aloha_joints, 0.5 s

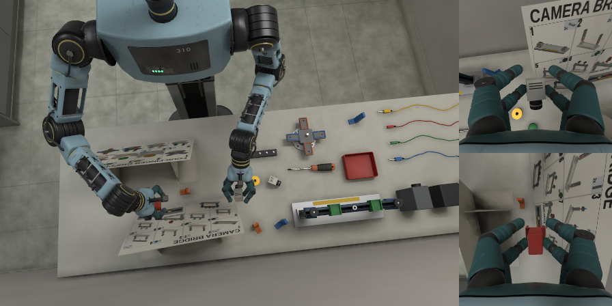R joints 35 31 -42 100 57 -95 44, 465 -125 278, 0 25 -97, 100 1 0, 31, tips 18 -24 131, 19 24 131, -19 17 130, -19 -17 130. L joints -14 16 -21 122 -4 -60 110, 463 148 239, 70 -10 -71, -15 -99 0, 38, tips 18 27 131, 19 -27 131, -19 -21 131, -19 20 130. Torso joints 930. Base. Camera 564 97 1315, -23 3 -97, 10 99 1
[-0.236, 0.287, -0.358, 2.130, -0.073, -1.051, 1.920, 0.34, 0.018, 0.027, 0.131, 0.019, -0.027, 0.131, -0.019, -0.021, 0.131, -0.019, 0.020, 0.130, 0.614, 0.546, -0.725, 1.742, 0.997, -1.665, 0.764, 0.28, 0.018, -0.024, 0.131, 0.019, 0.024, 0.131, -0.019, 0.017, 0.130, -0.019, -0.017, 0.130, 0.930, 0.000, 0.000, 0.000]

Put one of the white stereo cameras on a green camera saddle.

[-0.238, 0.288, -0.357, 2.131, -0.073, -1.049, 1.920, 0.35, 0.018, 0.027, 0.131, 0.019, -0.027, 0.131, -0.019, -0.004, 0.125, -0.019, 0.004, 0.125, 0.614, 0.545, -0.726, 1.742, 0.996, -1.666, 0.765, 0.28, 0.018, -0.024, 0.131, 0.019, 0.024, 0.131, -0.019, 0.000, 0.123, -0.019, -0.001, 0.123, 0.930, 0.000, 0.116, 0.000]
